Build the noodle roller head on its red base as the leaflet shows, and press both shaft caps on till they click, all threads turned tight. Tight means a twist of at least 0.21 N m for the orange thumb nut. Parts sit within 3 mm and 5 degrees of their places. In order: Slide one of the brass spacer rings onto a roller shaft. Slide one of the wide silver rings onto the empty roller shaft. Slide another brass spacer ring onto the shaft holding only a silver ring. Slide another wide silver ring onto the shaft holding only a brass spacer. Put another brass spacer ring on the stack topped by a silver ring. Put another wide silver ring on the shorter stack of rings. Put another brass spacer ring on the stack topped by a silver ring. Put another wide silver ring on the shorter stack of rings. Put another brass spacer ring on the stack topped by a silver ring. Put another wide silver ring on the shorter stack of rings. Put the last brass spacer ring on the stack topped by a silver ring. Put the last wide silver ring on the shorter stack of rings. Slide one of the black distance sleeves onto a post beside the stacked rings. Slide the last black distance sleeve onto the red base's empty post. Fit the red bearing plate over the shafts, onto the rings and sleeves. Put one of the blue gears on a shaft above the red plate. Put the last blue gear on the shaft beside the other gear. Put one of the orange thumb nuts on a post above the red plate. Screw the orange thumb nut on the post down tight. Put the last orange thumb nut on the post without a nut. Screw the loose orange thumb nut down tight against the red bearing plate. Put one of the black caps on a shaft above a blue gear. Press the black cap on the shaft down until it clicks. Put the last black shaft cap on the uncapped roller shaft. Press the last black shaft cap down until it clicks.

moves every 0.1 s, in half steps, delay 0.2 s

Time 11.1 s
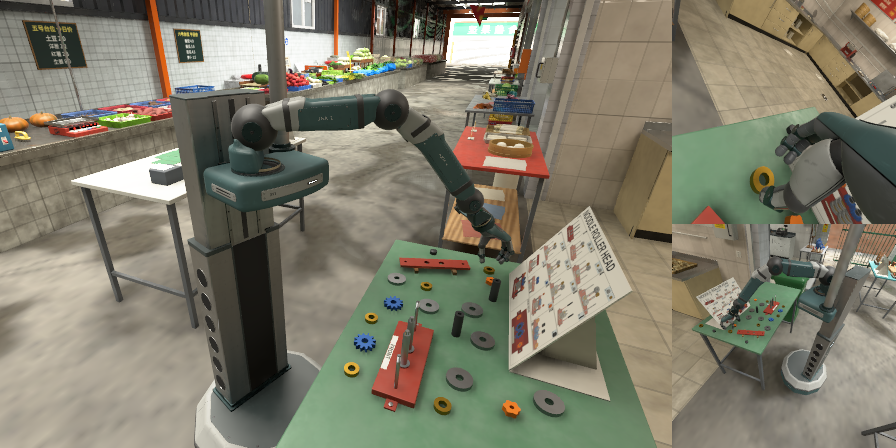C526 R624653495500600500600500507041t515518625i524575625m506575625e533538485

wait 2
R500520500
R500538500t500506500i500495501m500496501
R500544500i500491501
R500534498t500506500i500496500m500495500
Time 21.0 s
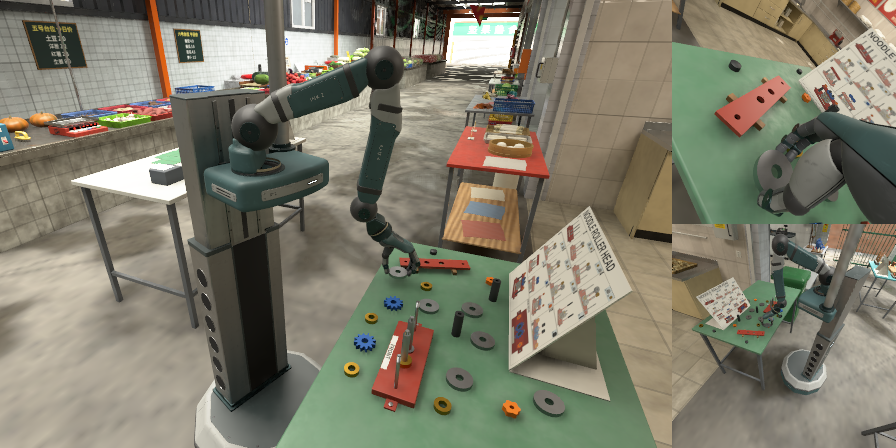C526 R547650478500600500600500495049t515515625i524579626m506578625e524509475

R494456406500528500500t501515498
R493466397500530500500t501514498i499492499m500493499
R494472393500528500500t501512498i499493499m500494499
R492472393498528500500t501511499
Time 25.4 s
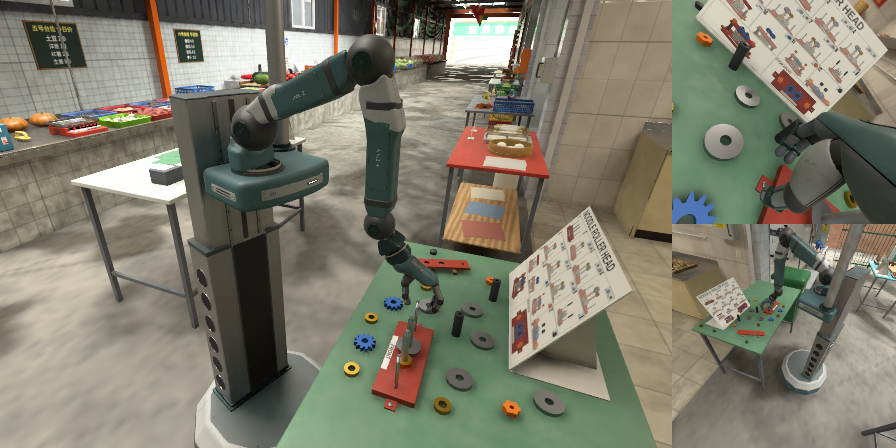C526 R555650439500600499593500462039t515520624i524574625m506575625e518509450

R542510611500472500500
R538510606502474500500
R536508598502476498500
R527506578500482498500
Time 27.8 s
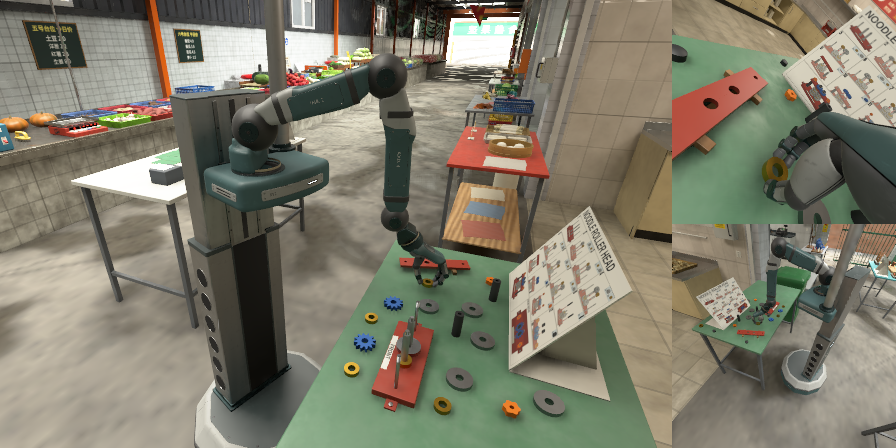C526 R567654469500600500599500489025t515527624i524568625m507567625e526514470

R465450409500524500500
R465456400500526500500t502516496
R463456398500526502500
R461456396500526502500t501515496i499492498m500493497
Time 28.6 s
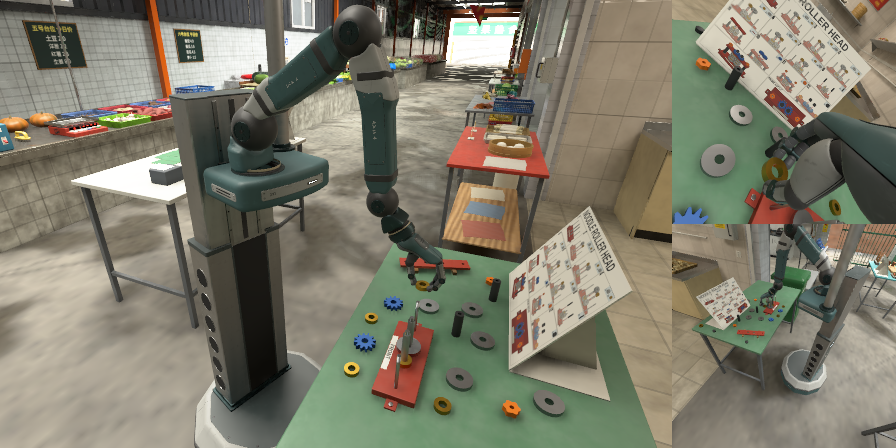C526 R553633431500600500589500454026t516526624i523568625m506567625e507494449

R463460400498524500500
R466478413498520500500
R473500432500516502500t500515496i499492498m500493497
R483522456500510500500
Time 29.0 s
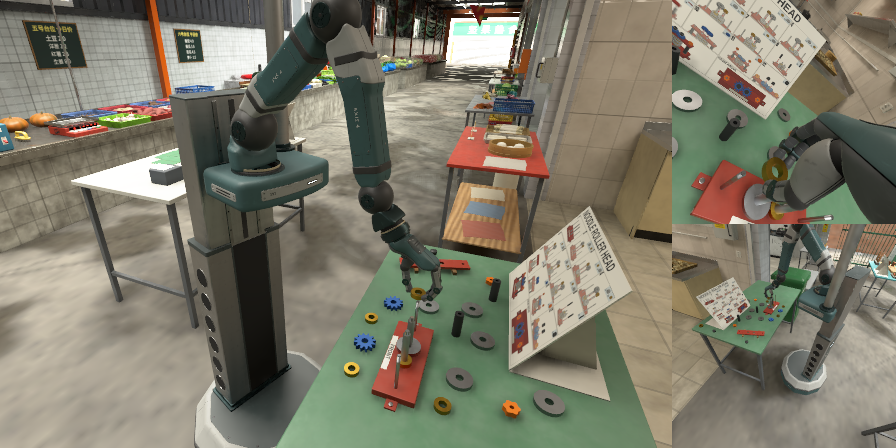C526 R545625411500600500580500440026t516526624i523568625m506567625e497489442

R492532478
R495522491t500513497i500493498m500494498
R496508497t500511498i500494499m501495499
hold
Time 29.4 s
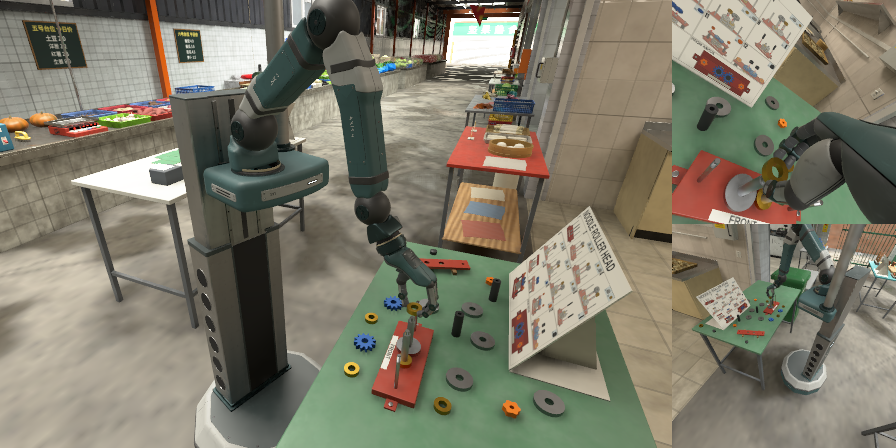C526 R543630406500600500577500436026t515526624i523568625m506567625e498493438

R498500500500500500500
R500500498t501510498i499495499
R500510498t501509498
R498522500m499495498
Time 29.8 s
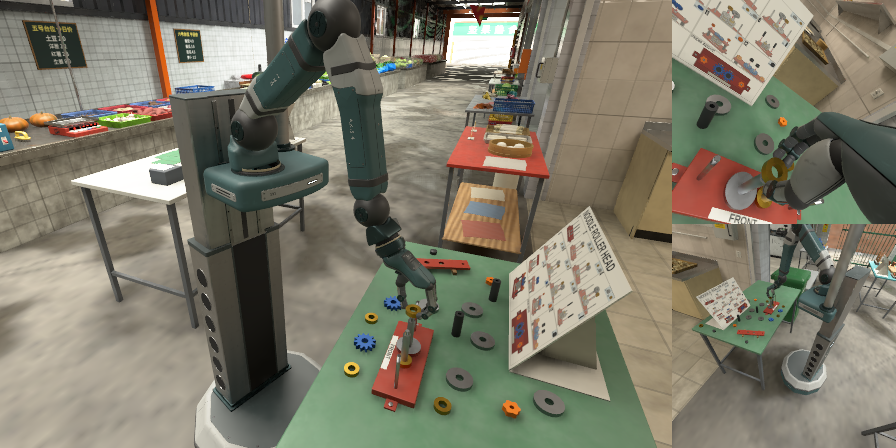C526 R543630405500600500577500436027t515526624i524568625m507567625e498493437

R498530500t501508498i499496499
R500534500
R500544502m500496499
R500554500t501509498
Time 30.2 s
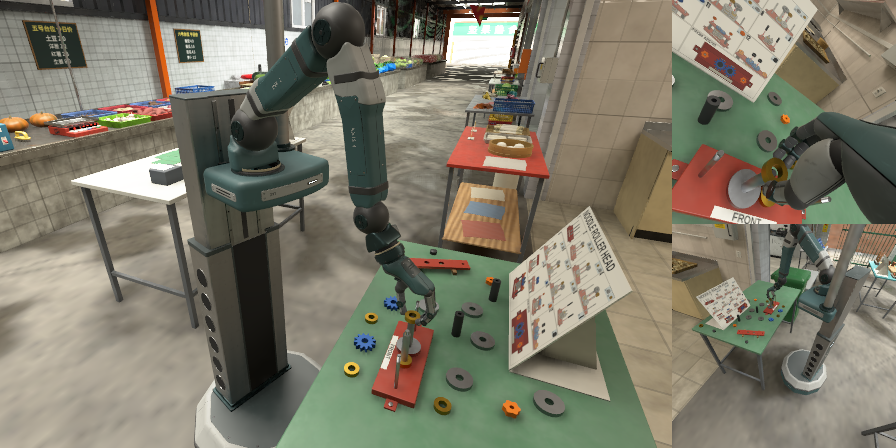C526 R543636405500600500577500436027t515525624i524568625m506567625e501498435

R500564500t501510498i500495499
R500568500t500508498i500496499
R500554500t500502500i500499500m500499500
R498532500t500499500i499501500m500501500
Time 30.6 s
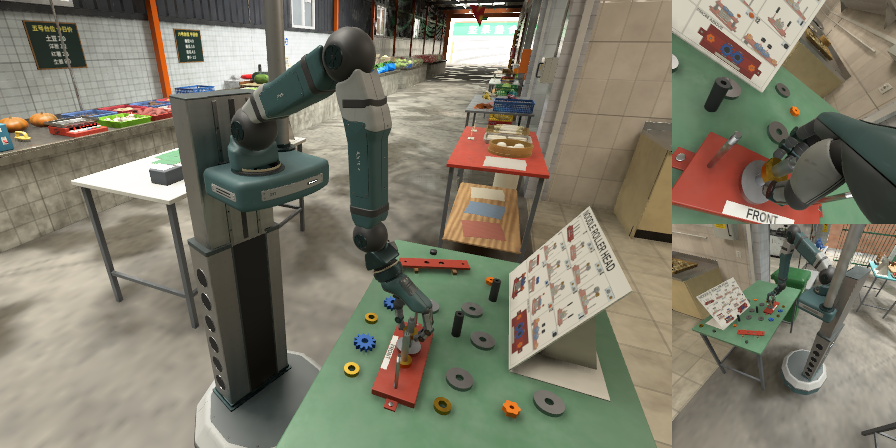C526 R543649405500600500577500436027t515525624i524568625m506567625e507510430

R498514500t500497500i499504500m500503500
Rt500496500i500505500m500504500
Rm500504500
hold
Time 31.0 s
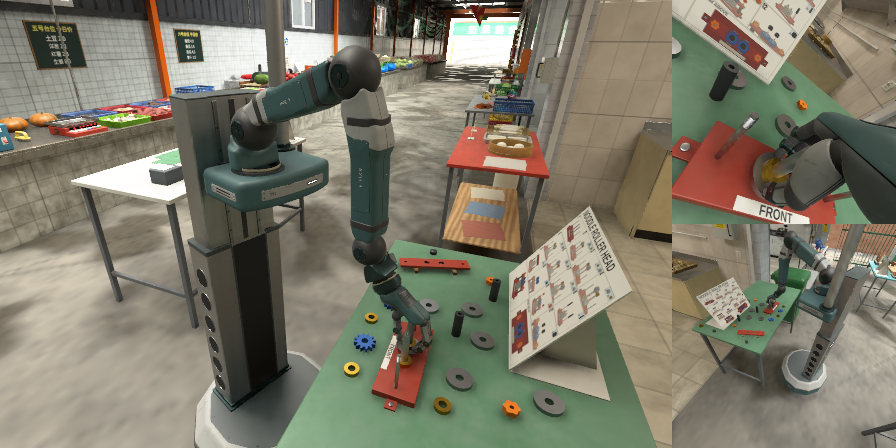C526 R542654405500600500577500436032t515523624i523571625m506569625e508514429

Rm500503500
R500490500
R500472500
R508450501500498500500m500501500
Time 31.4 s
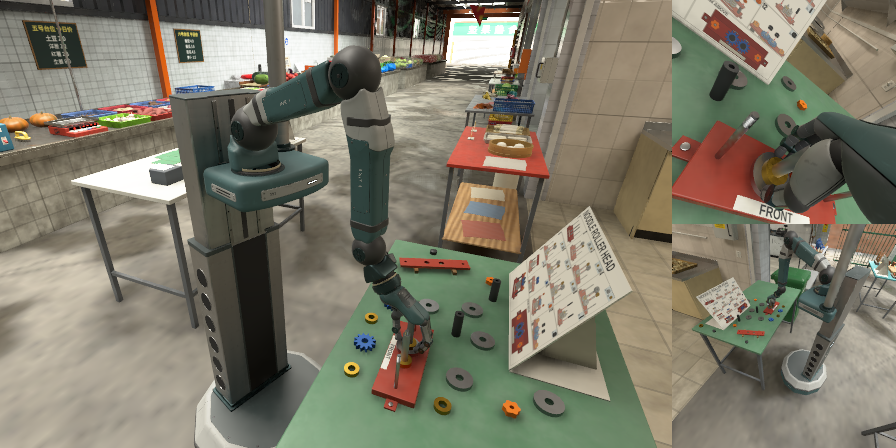C526 R542653405500600500577500436037t515520624i524573625m506573625e508513429

R518436503t500499500m500501500
R540444503500494500500t500487500i500512500m500513500
R566466505500490500500
R585492513500486500500
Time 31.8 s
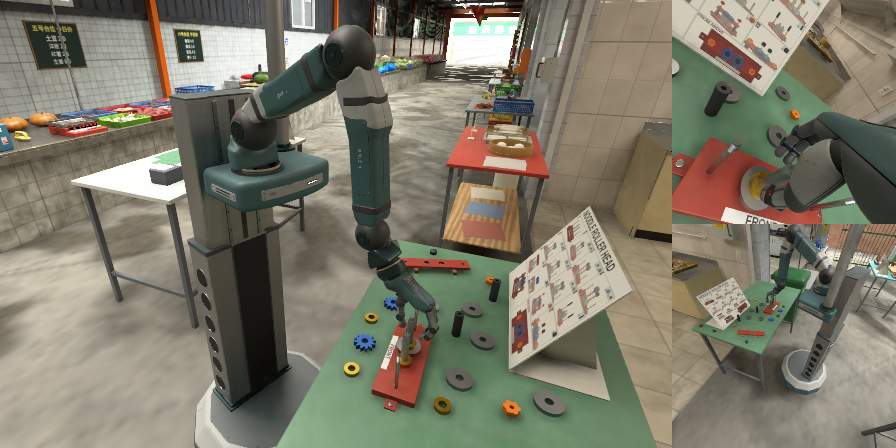C526 R547642406500600500578500438043t515518625i524576626m506576625e505504434

R594512522500484500500
R592522540500482500500
R583524559500480500500
R572524574500480500500
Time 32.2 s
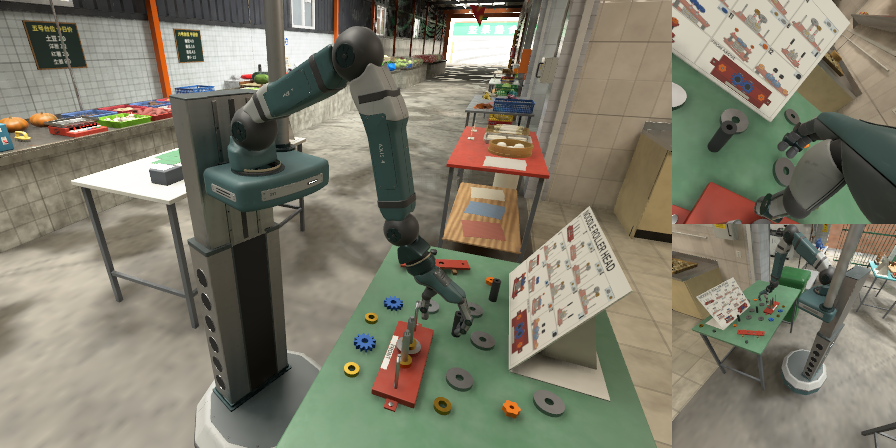C526 R565643410500600500585500447063t515508624i524585625m506586625e512508439

R565522580500480498500
R563522584500480498500
R562524586500480500500
R561522582500482500500
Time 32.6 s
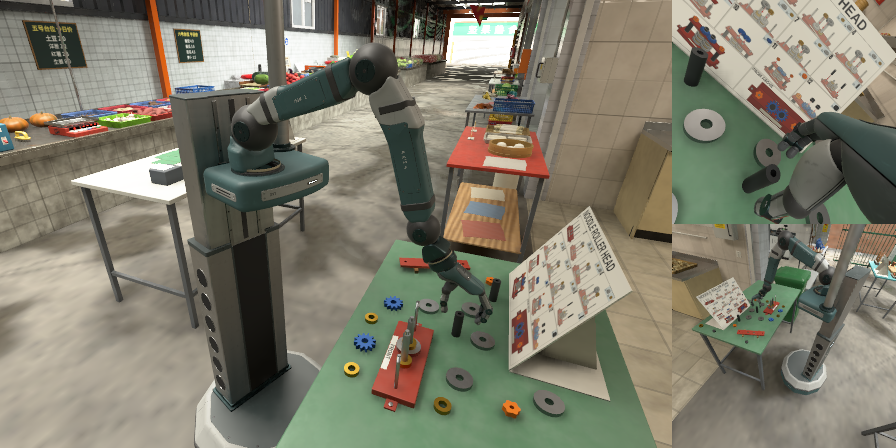C526 R580648426500600500592500461063t515507624i524585625m506586625e520514448

R556520577500484498500
R544516564500486498500
R531512546500490500500
R518506525
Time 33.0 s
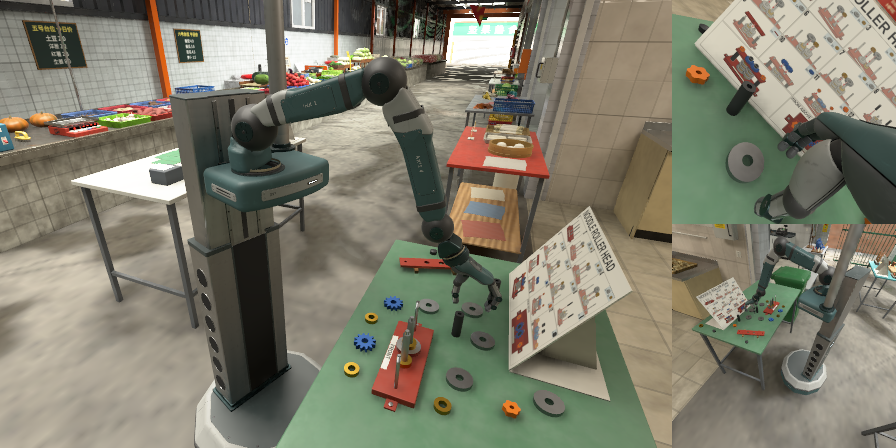C526 R591652441500600500596500472063t515507624i524585625m506586625e526520456

R508502512
R501500504500500498500
R500500502
hold
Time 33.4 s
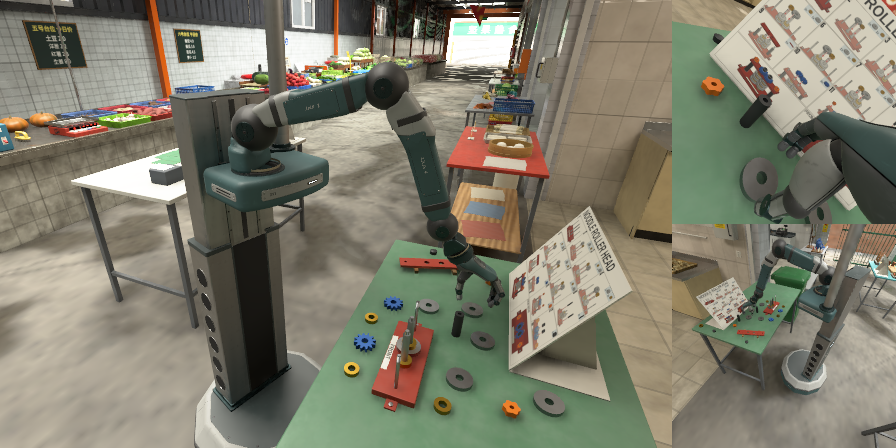C526 R594653444500600500597500474063t515507624i524585625m506586625e527522458

R500512500
R500530502t500502500i500499500m500499500
R500540502t500505500i500495500m500495500
R502538502t500505500
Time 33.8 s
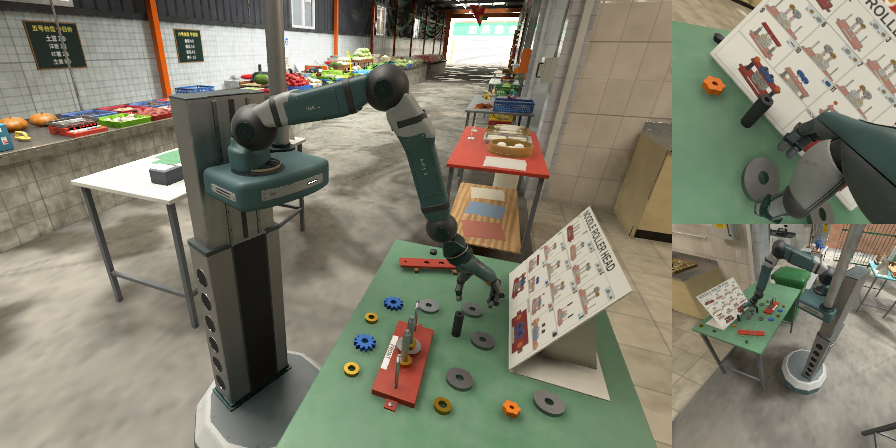C526 R594655444500600500597500474063t515507624i524585625m506586625e527522458

R500526500t500505500i500495500m500495500
R500512500t500504500i500495500m500495500
Rt500507500i500497500m500497500
Rt501520497i499492499m500492498
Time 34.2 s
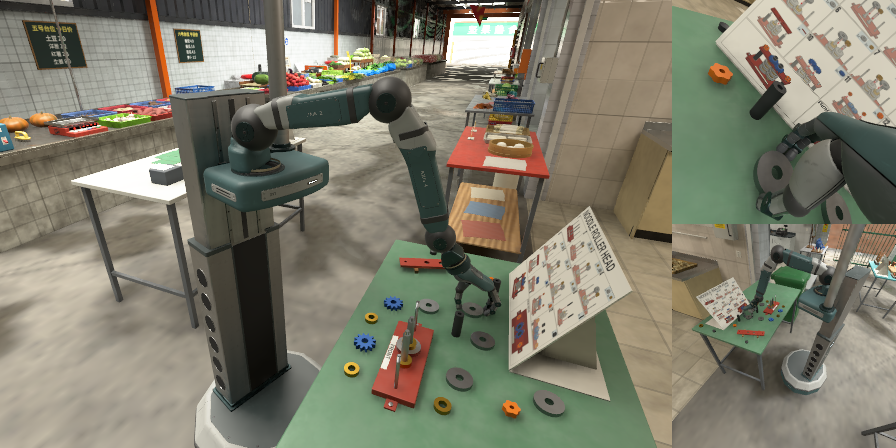C526 R594661445500600500597500474053t515511624i524579625m506580625e529529458

Rt502532494i499487498m500487497
R498492500t502529494m500488497
R498474498i499486498m500486497
R493448491t502522496i499488499m500488498
R481426482500504500500t502519497i499490499m500490498
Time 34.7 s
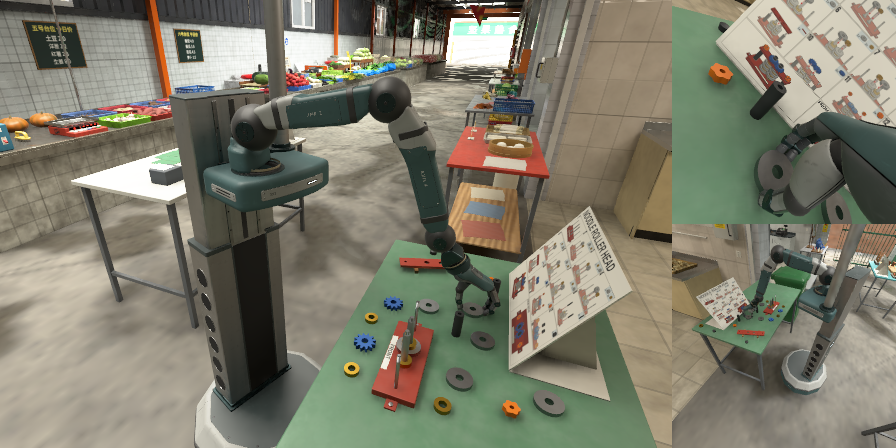C526 R594660445500600500597500474048t515515624i524578625m506579625e528527458

R465422470500508500500t501516498i499491499m500492498
R449432453500512500500t501513499i499493499m500493499
R437448440500514502500t501510499i499494499m500494499
R428462433500516502500t501509499i499495499m500495499
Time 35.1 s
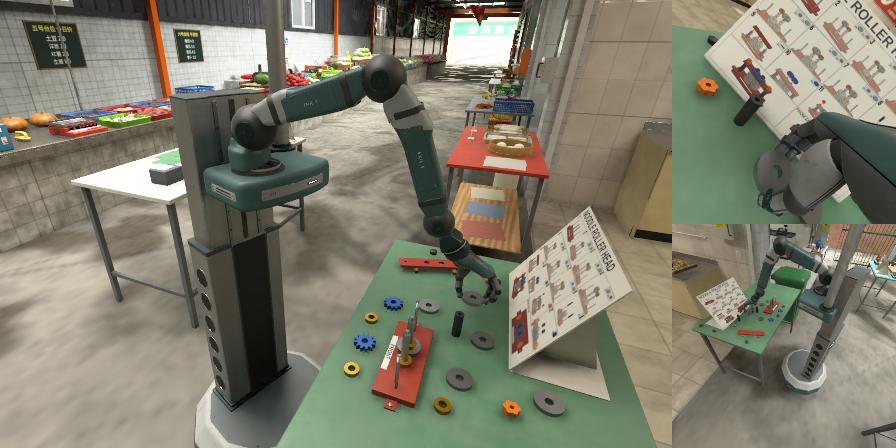C526 R588646440501600500596499471049t515514625i525578626m507579625e522512455

R425470430500518500500
R423472428500520500500
R423472428500520502500t501512499
R423472428500522502500t501513498i499494499m500494498
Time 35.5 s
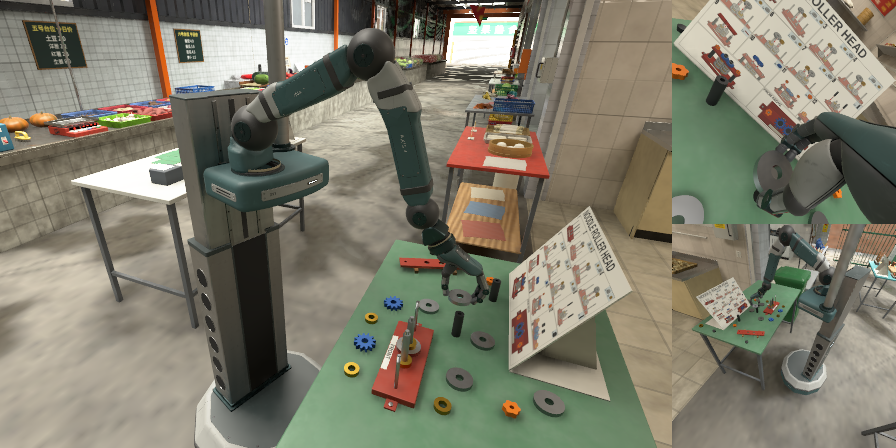C526 R574638427501600500591499459050t515513625i524578625m507578625e514503448

R423472428500522502500
R423472428500522502500
R424472426500522500500t501513498i499493499
R423472428500522500500t501514498m500493499
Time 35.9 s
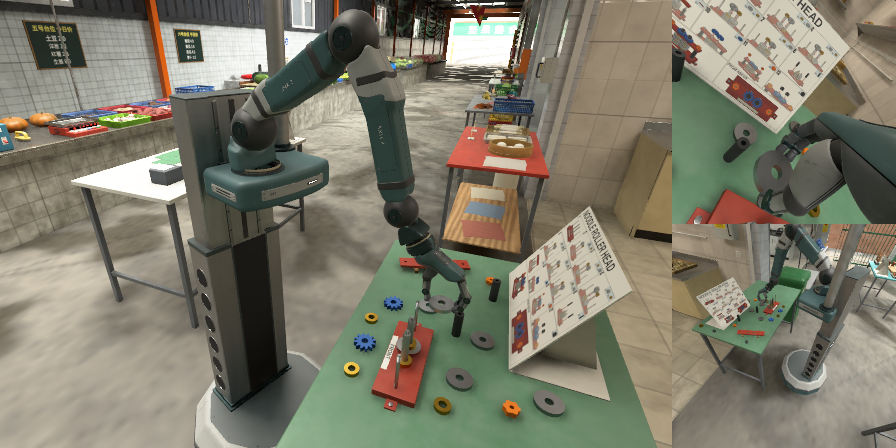C526 R558632412500600500584500445049t516514624i524578625m507578625e504496441

R430478435500520502500
R443488445500518502500
R458504460500512500500
R475518477500506500500
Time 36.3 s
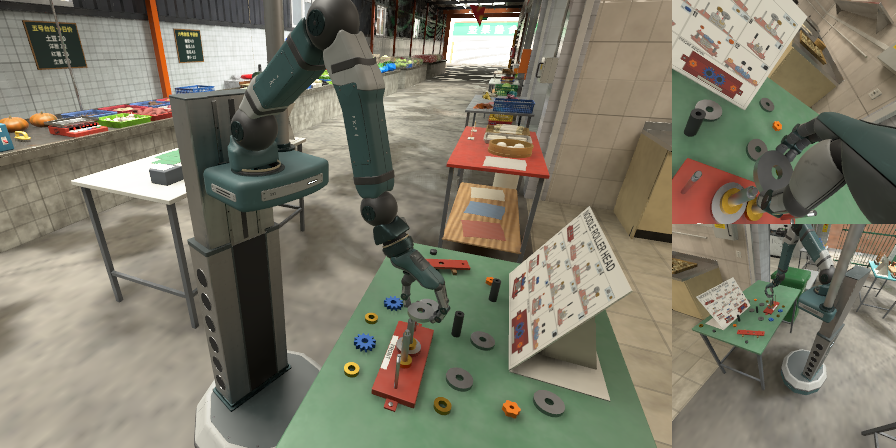C526 R543627399500600500574500433049t516514624i524578625m507578625e495492436

R490520488
hold
R496500497500500500500
hold
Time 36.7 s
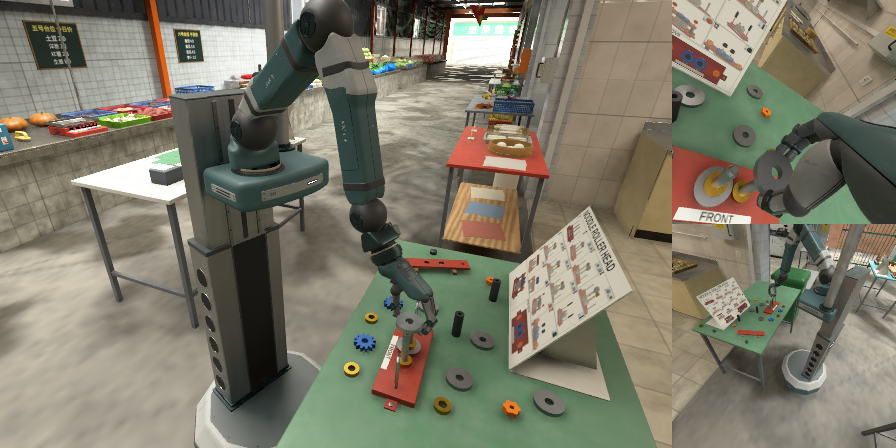C526 R539630395500600500571500430049t516514624i524578625m507578625e495494433

hold
R500500500
R500502500t500513499m500494499
R500512502
R500524500
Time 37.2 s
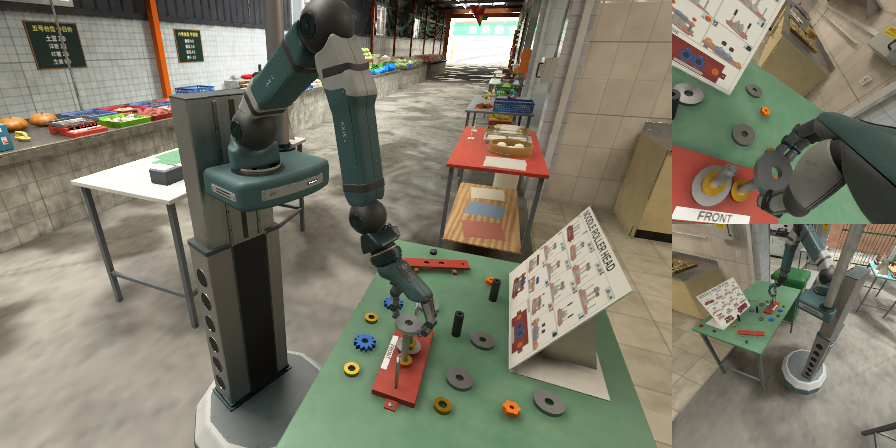C526 R538630394500600500571500429049t516514624i524578625m507578625e495494433

R500530500
R500532500
R500542500
R500556500
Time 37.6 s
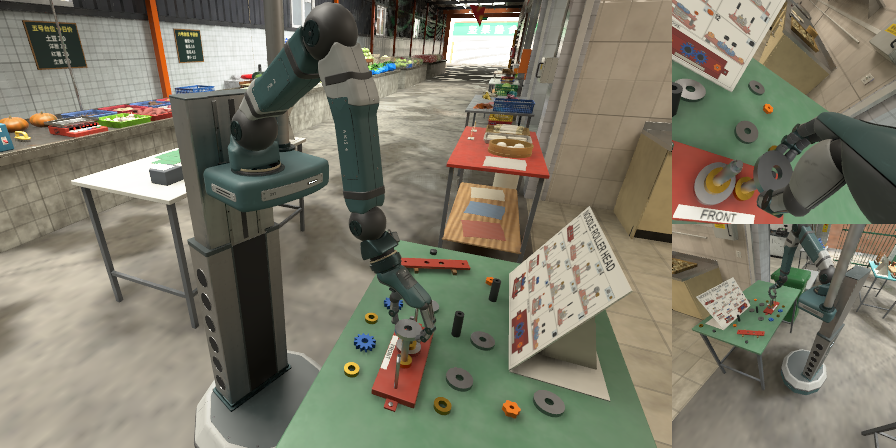C526 R538635395500600500571500430049t515513625i524578625m507578625e498499430

R500566500
R500566500t501509499i500496500m500496499
R500550500t500503500i500499500m500499500
R498530500t500499500i500501500m500501500
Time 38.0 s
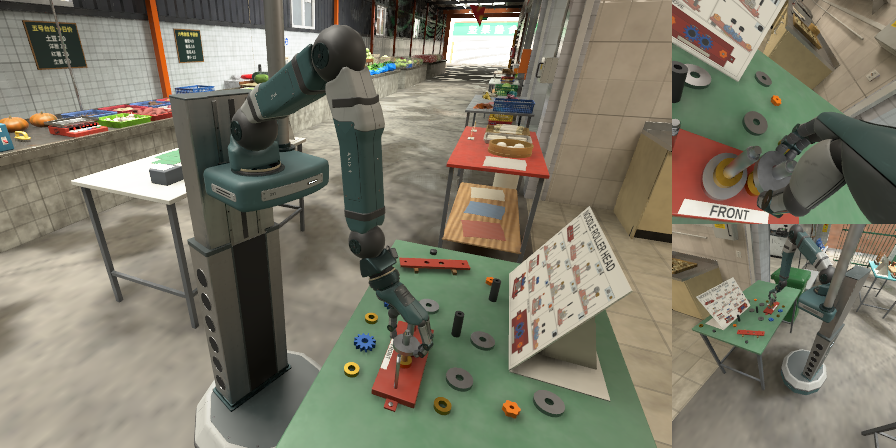C526 R538648395500600500571500430049t515513625i524577625m507578625e503511425

R498512500t500497500i500503500m500503500
Rt500495500i500505500m500505500
hold
Rt500498500i500503500m500503500
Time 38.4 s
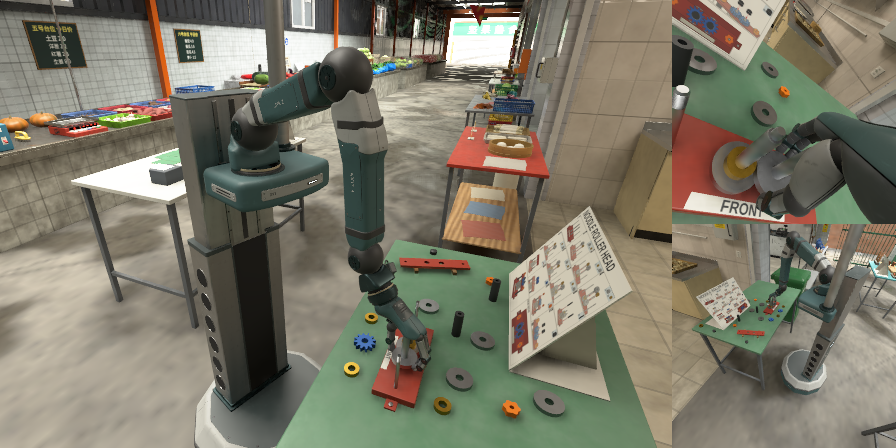C526 R538654395500600500571500429054t515511625i524580625m507580625e504514424

R500496500t500509500i500495500m500495500
R500478500t500511500
R498456500t500505500
R494428499500502500500t500499500i500499500
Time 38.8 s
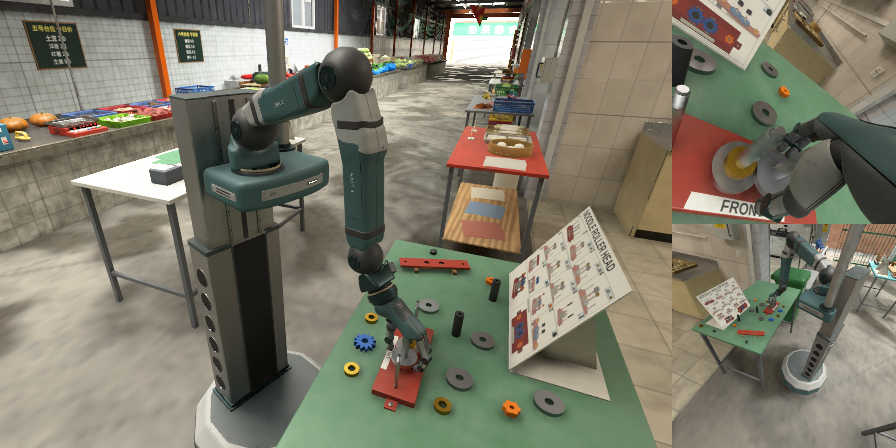C526 R538653395500600500571500429058t515510625i524582625m507583625e504514424

R489412504t501507499i499495500m500495499
R484412524500498500500t500504500i500497500m500497500
R477428549500494500500t501510499i499495500m500495499
R474460577500490500500t500501500i500499500m500499500
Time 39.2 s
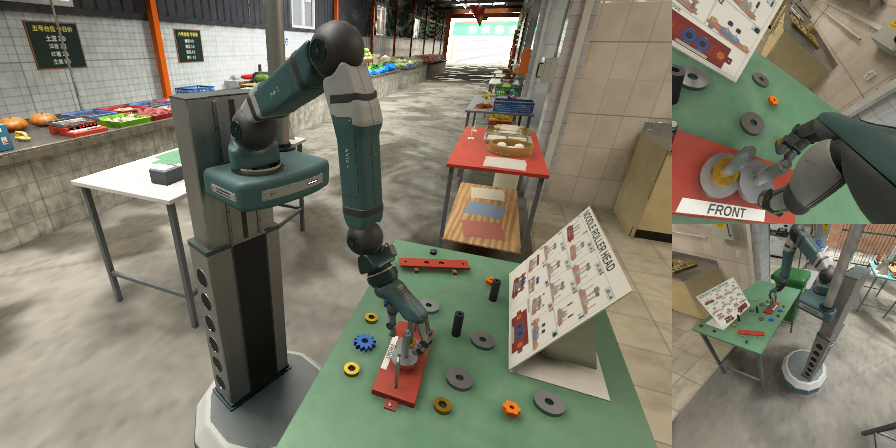C526 R537637395500600500570500429043t515518624i524576625m507576625e497498431

R473492595502488500500t500498500i500501500
R474514603502484500500
R474528603500482500500i500501500
R475546597502482500500m500501500
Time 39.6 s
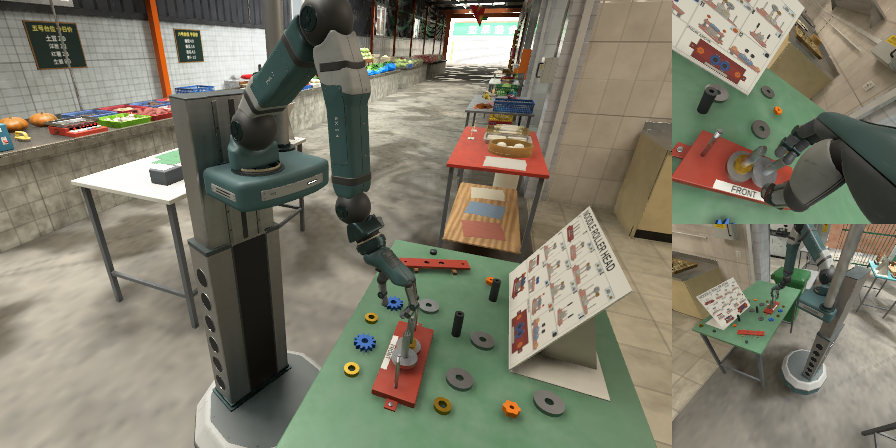C526 R531630412500600500576500434039t515520624i524574625m507574625e497491438

R477560587502484500500
R482572570502486500500
R487576551502490500500
R493564529
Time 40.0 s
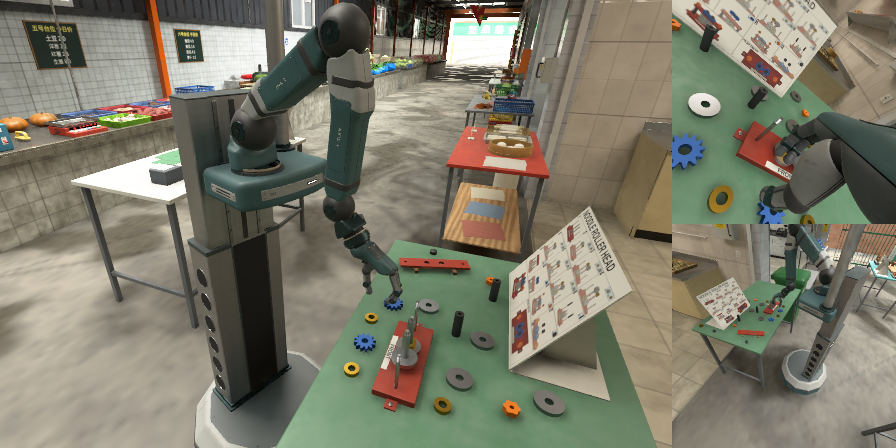C526 R526641431500600499583500444041t515519624i524575625m507575625e508503439

R498544512500498500500
R499522504
hold
hold
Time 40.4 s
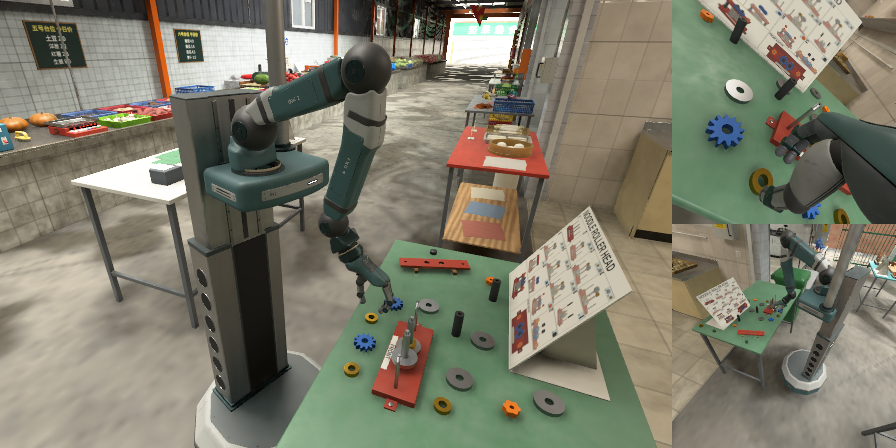C526 R524653436500600500585500447041t515519624i524575625m507575625e515514438

R500502500
R499518496
R499536494500502500500t500505500i500495500m500495500
R499540494
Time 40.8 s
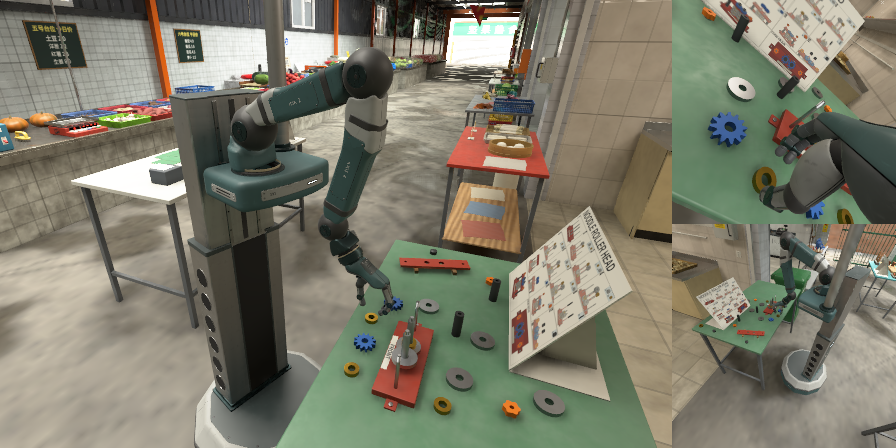C526 R524654436500600500585500447041t515519624i524575625m507575625e515516437

R498534498t500505500i500495500
R500520500t500504500i500495500m500495500
Rt500499500i500496500
Rt501508498i500496499m500497499
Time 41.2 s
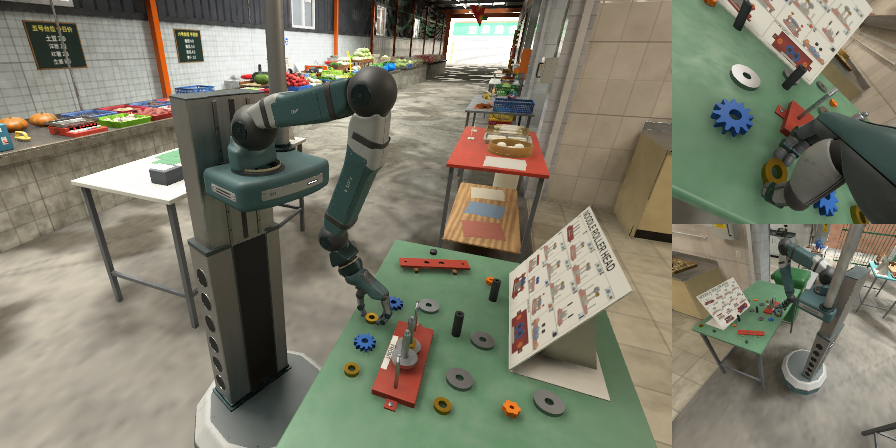C526 R524661436500600500585500447030t515524624i524569625m507570625e517523435

Rt502520494i499492497m499493497
R498500500t503529491i499489497m499490496
R498482500t502525492
R500458498i498487497m500488496
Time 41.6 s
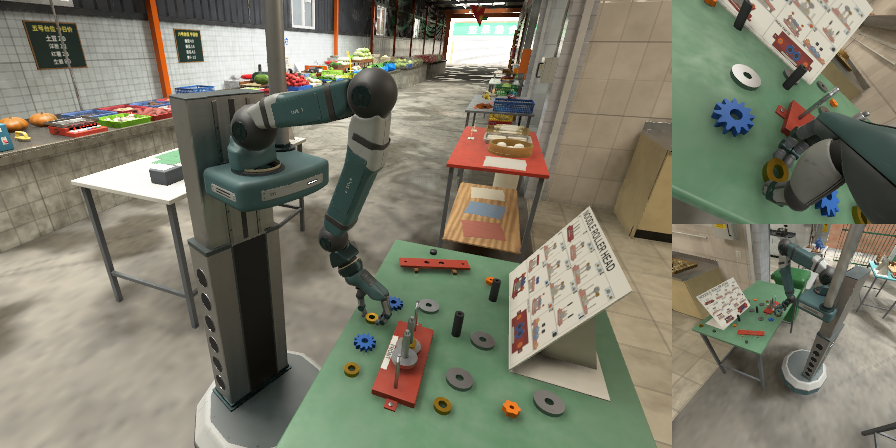C526 R524661436500600500585500447026t516527623i524567625m506568625e517523436

R501428494500502500500t502522493
R505408485500504500500t502520494i498488497m500489496
R513406462500508500500t501518495i498490497m500491497
R523418437500512500500t501516495i499491497m500492497
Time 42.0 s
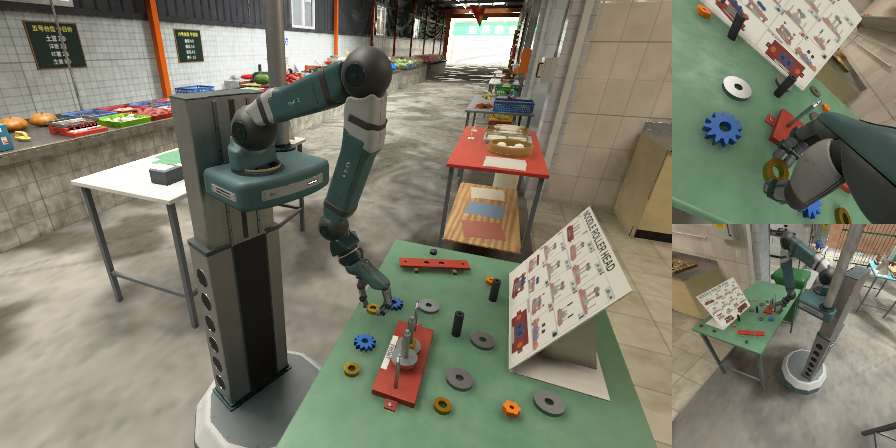C526 R525648434500600500584500445025t515527624i524567625m506568625e511508438

R531438416500514500500t501514497i499492498m500493498
R535456403500516500500t501513497i499493498
R537464395500516500500m500494498
R534468396500514500500
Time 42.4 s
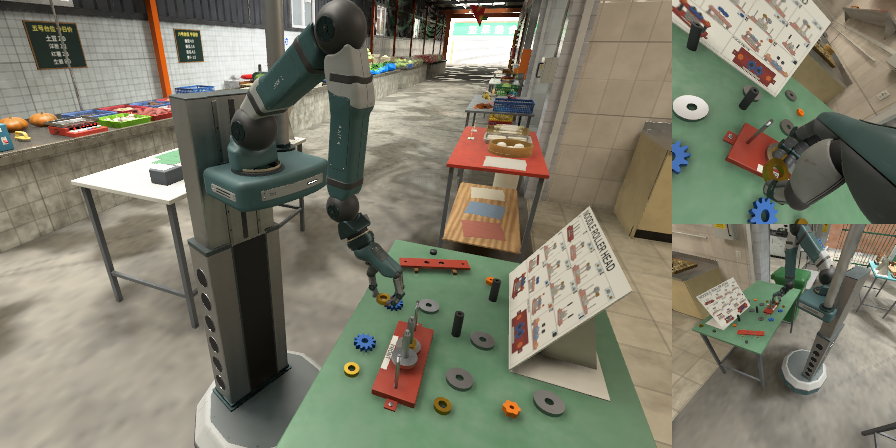C526 R531634418500600500578500437026t515526624i524567625m506568625e499493438

R528472407500512500500i499494499
R524480421498510500500
R516498446
R507514471t501512497
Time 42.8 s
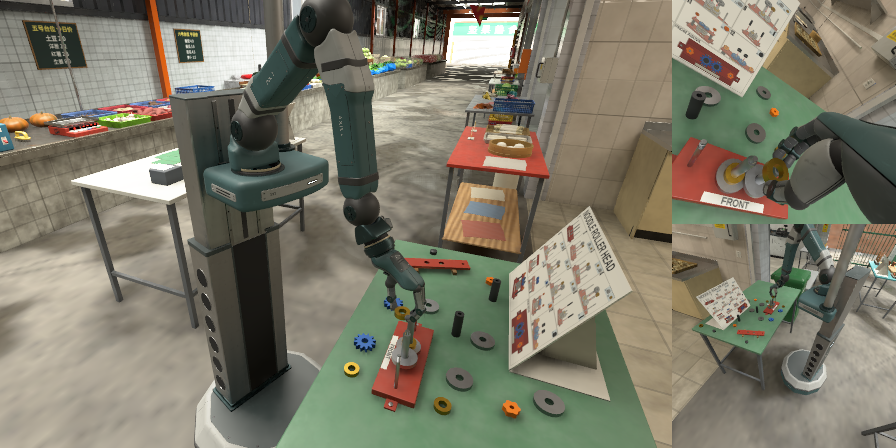C526 R537628399500600500572500430026t515526624i524567625m506568625e494492435

R502514490500502500500
Rm500495498
R498500500t501511497
hold
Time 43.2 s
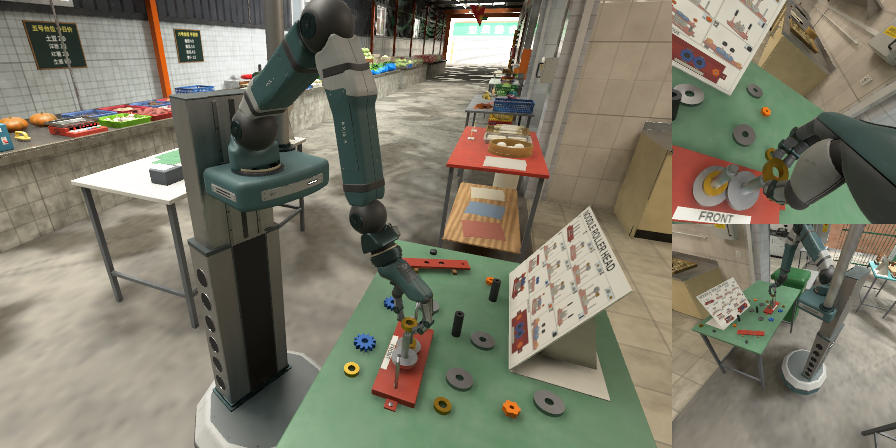C526 R539630395500600500571500429026t515526624i524567625m506568625e495494433

hold
Rt502513497i498493498m500494498
R500506502t502514497m500493498
R498516502
R498526502
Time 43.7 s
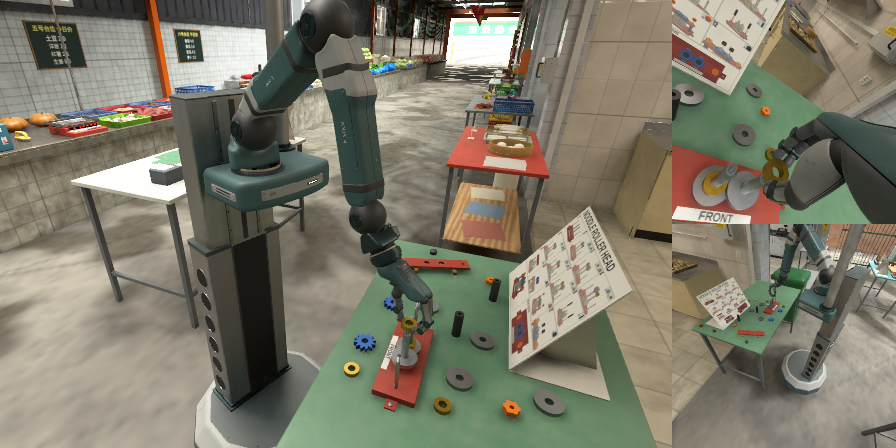C526 R538630395500600500571500429026t515526624i524567625m506568625e495495432

R500528500
R500534500
R500542500
R500552500
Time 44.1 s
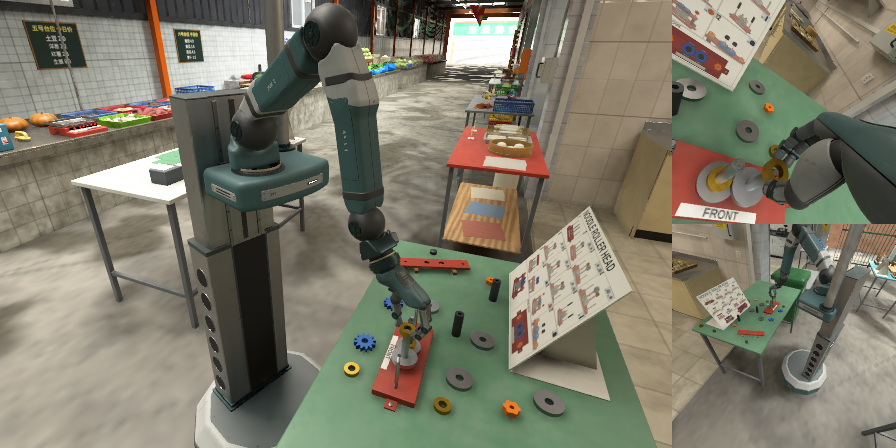C526 R538636395500600500571500429026t515526624i523567625m506568625e498500430

R500558500t501513497m500494498
R500552500t500507498i500497499m500497499
R500538500t500501500i500501500m500499500
R500522500t500498500i500502500m500502500
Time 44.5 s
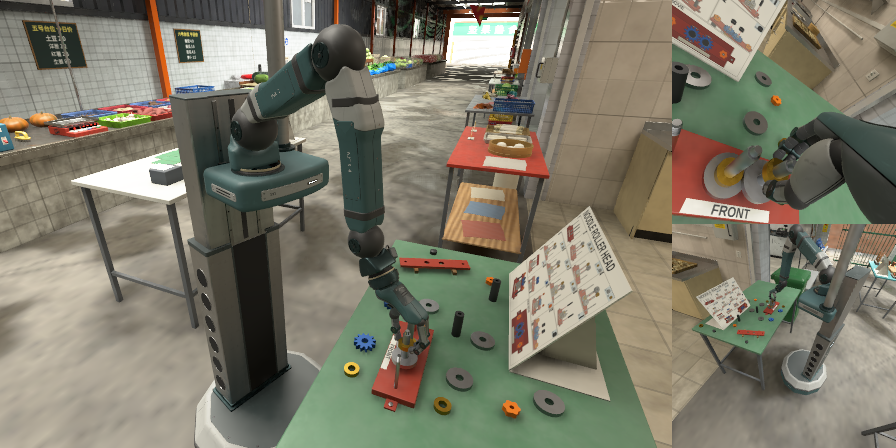C526 R538646395500600500571500429026t515526624i523567625m506568625e501507426

Rt500496500i500504500m500504500
Rt500496500i500504500m500504500
Rm500503500
Ri500502500
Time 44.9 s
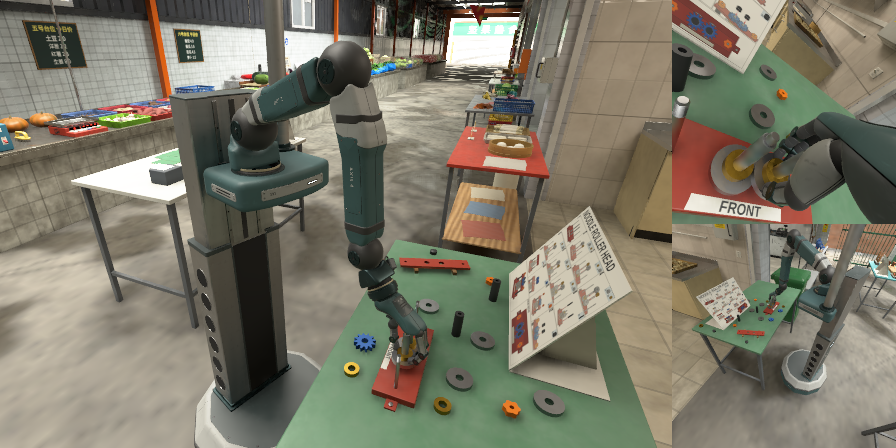C526 R538651395500600500571500429033t515523624i524570625m506571625e503512425

R500490500i500502500
R500470500
R500442500
R504420501500498500500
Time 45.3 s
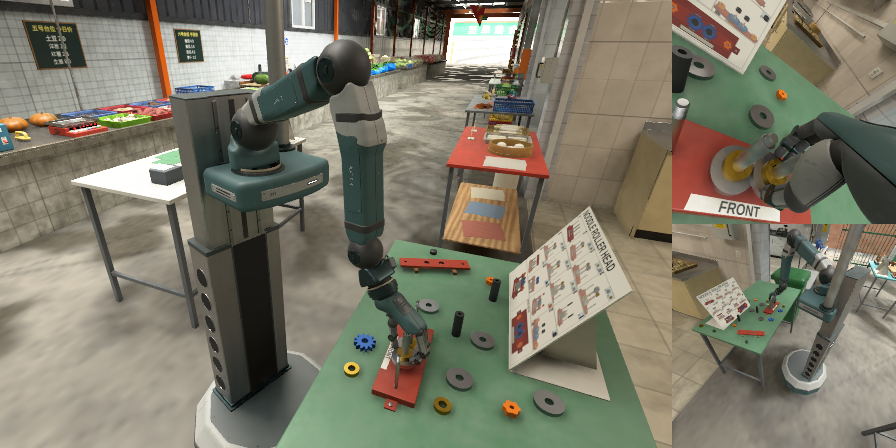C526 R538648395500600500571500429037t515521624i524573625m506573625e502510426

R518420499500496500500t500488500i500511500m500512500
R539444497500494500500t500487500i500512500m500513500
R562484495500492500500
R582524494500490500500
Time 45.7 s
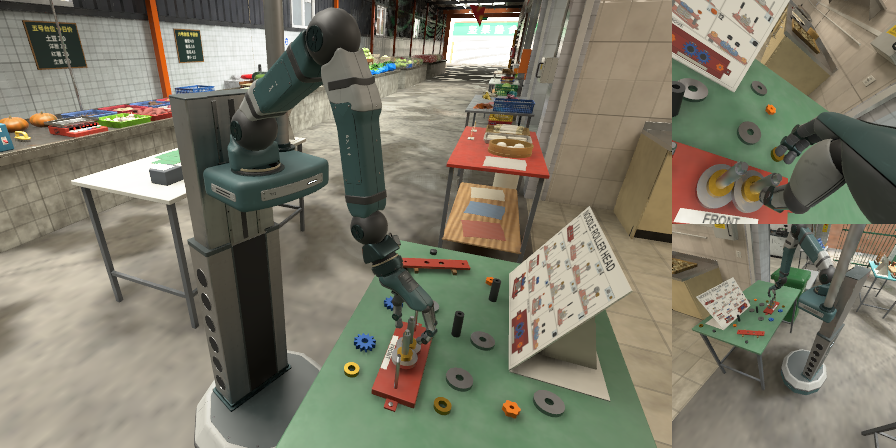C526 R542634395500600500572499431054t515512625i524582625m506582625e498498432

R588550493500488500500
R588556495500490500500
R574548497500492500500
R553536497500494500500
